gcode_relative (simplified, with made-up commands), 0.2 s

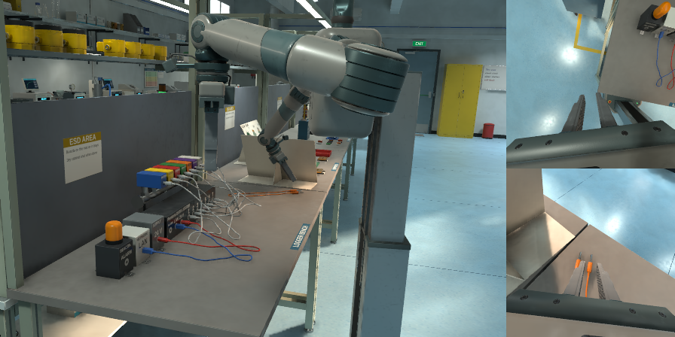R 186 -872 886, -54 -20 -82, -35 94 0, 28. L 333 496 1220, 0 0 -100, 20 -98 0, 27. Base. Camera 151 1399 1405, 10 -97 -21, -99 -11 4

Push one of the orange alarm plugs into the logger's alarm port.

T1 G91 G1 X-7.8 Y-3.0 Z-28.9 A0.0 B0.1 C-1.2 S27.7
